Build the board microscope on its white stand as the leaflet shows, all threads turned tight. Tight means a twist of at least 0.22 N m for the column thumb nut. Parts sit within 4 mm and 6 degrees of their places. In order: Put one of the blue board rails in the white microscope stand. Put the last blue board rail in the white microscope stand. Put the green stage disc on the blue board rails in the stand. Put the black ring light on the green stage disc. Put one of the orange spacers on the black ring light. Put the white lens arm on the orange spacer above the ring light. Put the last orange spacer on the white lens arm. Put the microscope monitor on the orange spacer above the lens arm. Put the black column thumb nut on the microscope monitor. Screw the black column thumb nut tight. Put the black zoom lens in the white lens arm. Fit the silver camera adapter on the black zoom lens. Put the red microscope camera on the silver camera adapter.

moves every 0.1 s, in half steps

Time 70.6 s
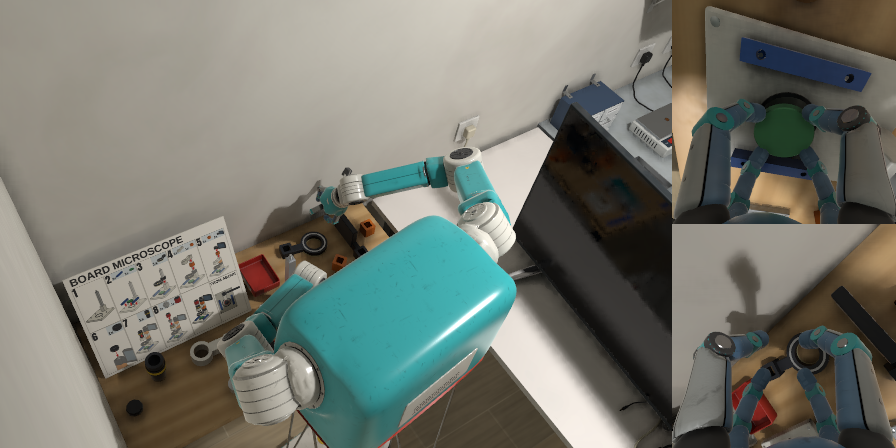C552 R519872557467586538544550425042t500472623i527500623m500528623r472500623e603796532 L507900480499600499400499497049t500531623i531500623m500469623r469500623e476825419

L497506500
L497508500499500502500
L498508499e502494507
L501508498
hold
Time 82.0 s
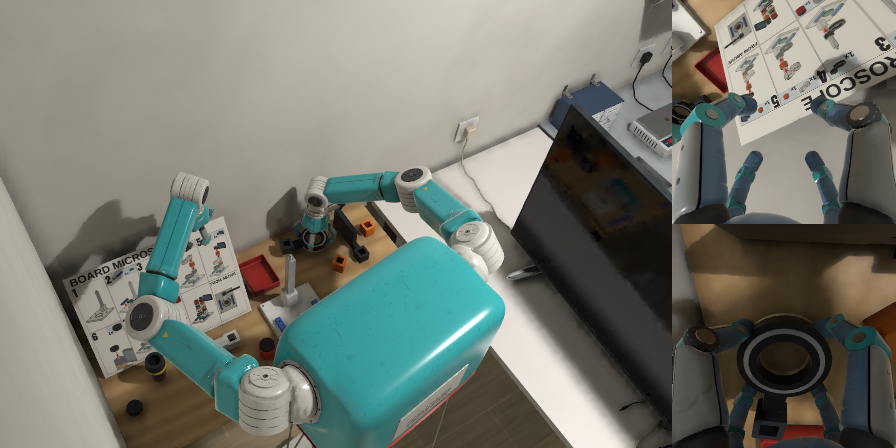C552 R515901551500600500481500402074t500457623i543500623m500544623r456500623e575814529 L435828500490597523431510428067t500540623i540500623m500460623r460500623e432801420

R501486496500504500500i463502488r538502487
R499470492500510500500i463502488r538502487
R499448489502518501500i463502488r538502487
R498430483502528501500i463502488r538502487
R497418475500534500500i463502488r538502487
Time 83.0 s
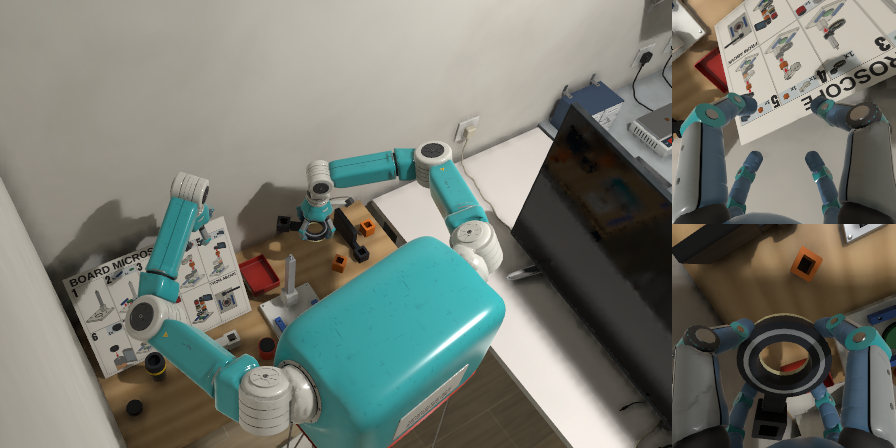C552 R514867535500600502436502423074t500457623i543500623m500544623r456500623e584798537 L435828500490597523431510428067t500540623i540500623m500460623r460500623e432801420

R502420437499536502500i463503488r538503487
R504424431499536502500i463503488r538503487
R502426427499536502500i463503488r538503487
R500430423499536502500i463503488m499461487r538503487
R500434420500536500500i463503488m499461487r538503487
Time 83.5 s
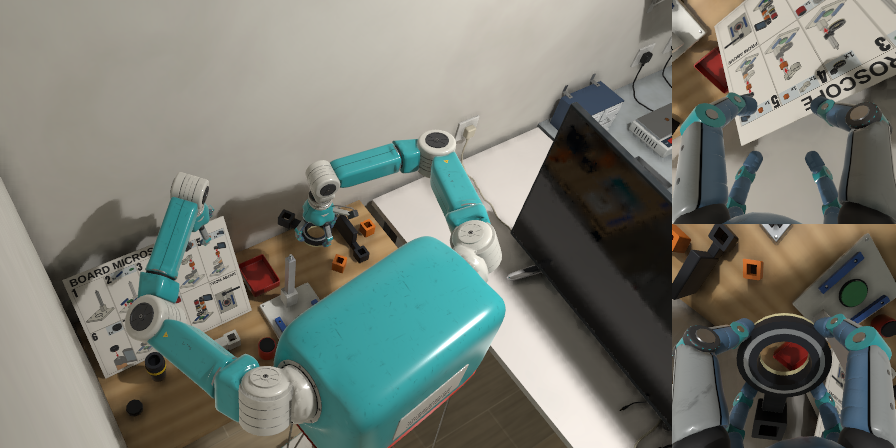C552 R514847516499600502414500449074t500457623i543500623m500544623r456500623e584790538 L435828500490597523431510428067t500540623i540500623m500460623r460500623e432801420

R500440418499536502500i463503488m499461487r538503487
R499448415499536502500i463503488m499461487r538503487
R499454415499536502500i463503488m499461487r538503487
R495464414499536502500i463503488m499461487r538503487
R492476414497536500500i463503488m499461487r538503487
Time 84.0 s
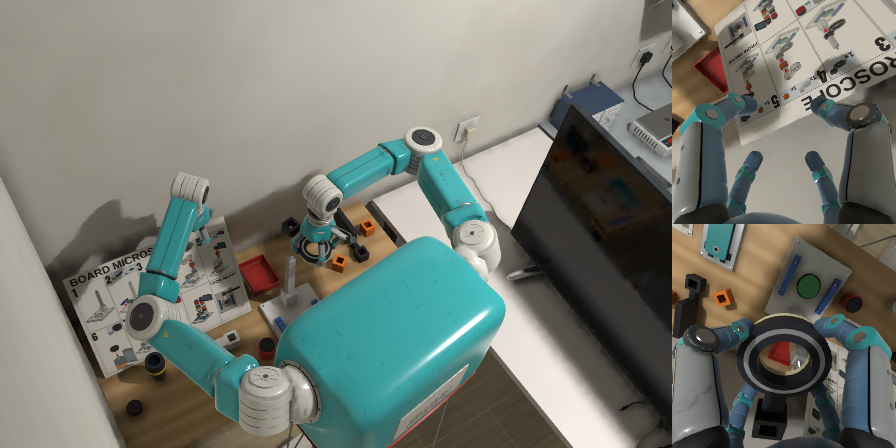C552 R513836493499600502402499481074t500457623i543500623m500544623r456500623e573786536 L435828500490597523431510428067t500540623i540500623m500460623r460500623e432801420

R487500420498536499500i463503488m499461487r538503487
R482526429498534499500i463503488m499461487r538504487
R483538451498524499500i463504488m499461487r538504487
R492538475497512500500i463504488m499461487r538504487
R498524493i463504488m499461487r538504487
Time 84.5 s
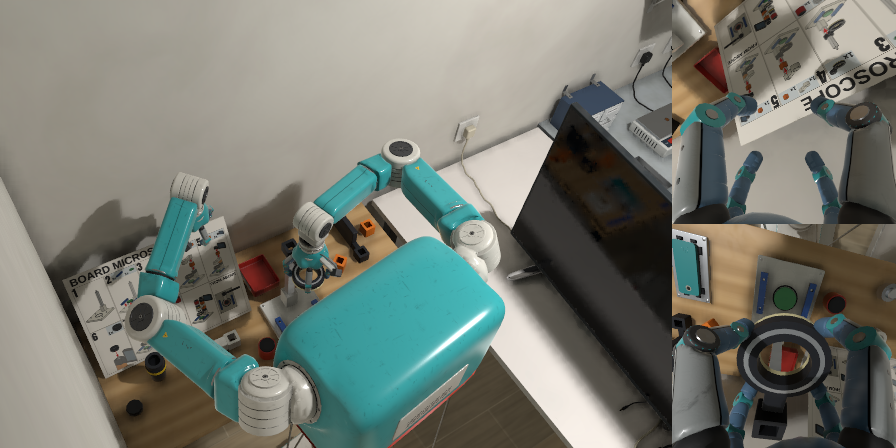C552 R510844480500600501400500502074t500457623i543500623m500544623r456500623e561791530 L435828500490597523431510428067t500540623i540500623m500460623r460500623e432801420

R501508498i463504488m499461487r538504487e498498499
Ri463504488m499461487r538504487e498496499
Ri463504488m499461487r538504487
R501498498i463504488m499461487r538504487
R504502495500502500500i463504488m499461487r538504487
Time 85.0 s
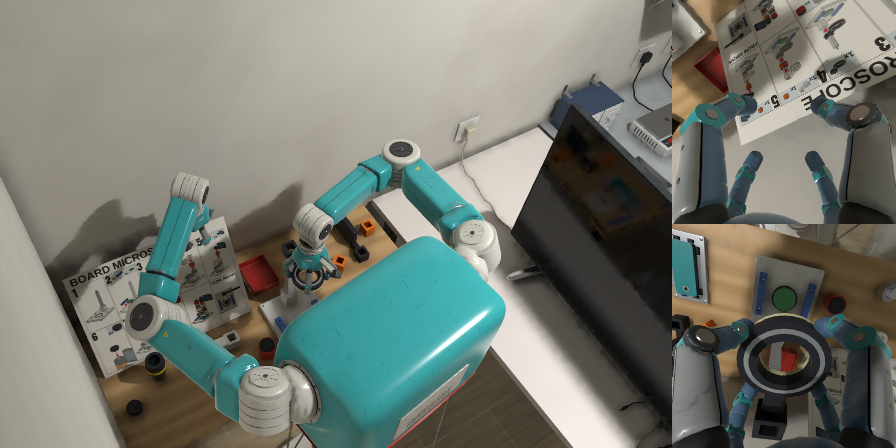C552 R510844480500600500400500502074t500457623i543500623m500544623r456500623e562792530 L435828500490597523431510428067t500540623i540500623m500460623r460500623e432800420

R506508492i463504488r538504487
R506514492i463504488r538504487
R504516495i463504487m499461486r538504487
R503512497i463504488m499461486r538504487
R501504498t500525493i463504488m499461486r538504487
